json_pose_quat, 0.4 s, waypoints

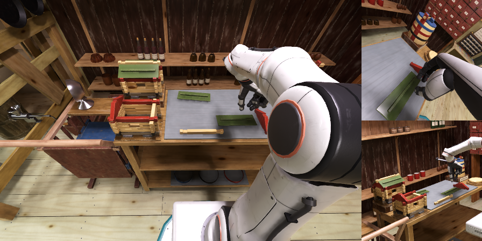R 564 -173 134, 0 1 -100, 24 -97 -1, 25, tips 21 43 177, 33 90 178, 9 90 178, -14 57 94, -30 55 84. Base. Camera 20 156 634, 67 -1 -74, -1 -100 0
{"arm": {"position": [0.564, -0.173, 0.134], "rotation": [0.003, -0.993, -0.119, -0.002], "gripper": 0.025, "thumb": [0.021, 0.043, 0.177], "index": [0.033, 0.090, 0.178], "middle": [0.009, 0.090, 0.178], "ring": [-0.014, 0.057, 0.094], "little": [-0.030, 0.055, 0.084]}, "base": [0.000, 0.000, 0.000]}

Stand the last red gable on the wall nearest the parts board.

{"arm": {"position": [0.569, -0.297, 0.099], "rotation": [-0.002, -1.000, -0.005, 0.000], "index": [0.033, 0.089, 0.178], "ring": [-0.014, 0.058, 0.093]}}
